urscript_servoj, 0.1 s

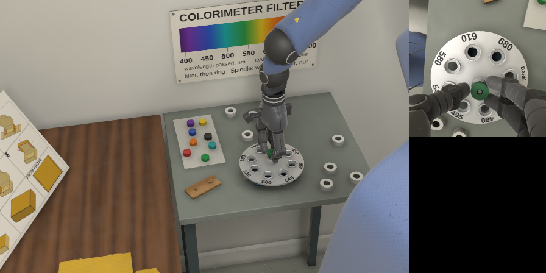R joints 127 16 -133 121 -46 17 -160, 634 -44 90, 0 0 -100, 97 -23 0, 22, tips 0 -23 176, 15 22 178, -15 21 178. Torso joints 649. Camera -438 681 1226, 69 -33 -64, -47 -88 -5
servoj([2.2244, 0.2848, -2.3285, 2.1067, -0.8098, 0.2881, -2.7903])
rq_move(219)
set_thumb([0.000, -0.023, 0.176])
set_index([0.015, 0.022, 0.178])
set_middle([-0.015, 0.021, 0.178])
set_torso([0.649])

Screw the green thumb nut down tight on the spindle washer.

servoj([2.2206, 0.2808, -2.3219, 2.1040, -0.8214, 0.2873, -2.7315])
rq_move(229)
set_thumb([0.000, -0.019, 0.176])
set_index([0.015, 0.018, 0.178])
set_middle([-0.015, 0.020, 0.178])
